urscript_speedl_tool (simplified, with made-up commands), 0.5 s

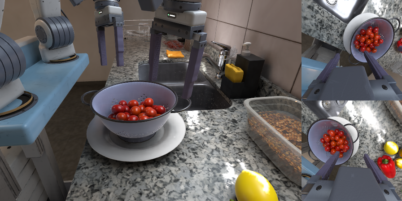R 35 153 352, -10 99 6, 70 11 -71, 80. L -114 159 524, 2 97 -26, 66 -20 -72, 80. Camera 506, -1 48 88, 100 2 0

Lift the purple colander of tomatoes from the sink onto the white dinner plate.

right: speedl(in_tool([0.000, 0.000, -0.012, 0.00, 0.00, 0.00]), a=5)
right: rq_move(0)
left: speedl(in_tool([0.000, -0.001, -0.012, 0.00, 0.00, 0.00]), a=5)
left: rq_move(2)
